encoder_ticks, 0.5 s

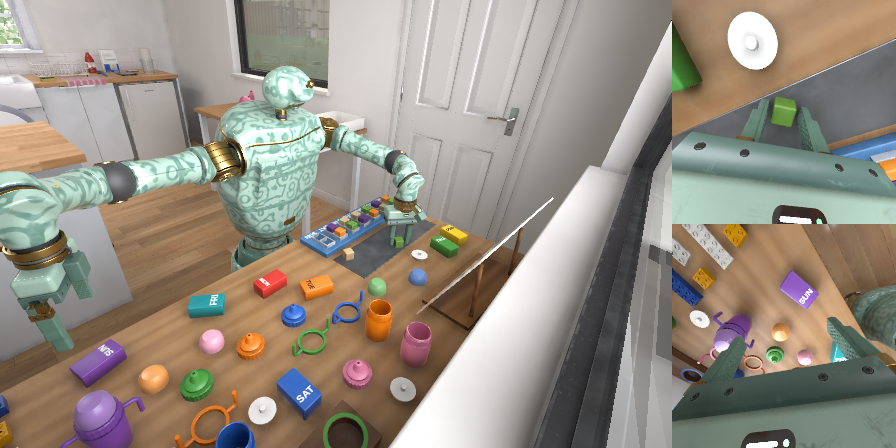R joints 147 78 -113 50 -148 138 -145, 417 -709 983, 1 1 -100, -87 49 0, 110. L joints 92 19 -72 82 119 -126 64, 590 89 828, 0 0 -100, -63 -77 0, 40. Torso joints 178. Base. Camera 991 -730 1411, -54 66 -51, 76 65 4
3724,2941,766,2611,363,3622,398,110,3098,2265,1232,2977,3401,615,2775,40,178,0,0,2048

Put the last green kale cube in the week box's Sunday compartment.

3723,2940,766,2610,364,3622,398,110,3097,2266,1233,2979,3397,617,2770,22,178,0,0,2048
